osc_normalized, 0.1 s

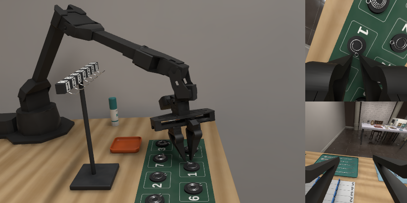R 250 -473 1112, 93 -1 -36, 4 -99 14, 66. L 526 218 820, 5 -14 -99, -94 -33 0, 13. Camera 489 -405 1157, -5 95 -30, 100 4 -7

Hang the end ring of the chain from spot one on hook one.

[0.000, 0.000, 0.000, 0.000, 0.000, 0.000, -1.00, -0.003, -0.006, -0.008, -0.009, -0.001, -0.005, 0.60]
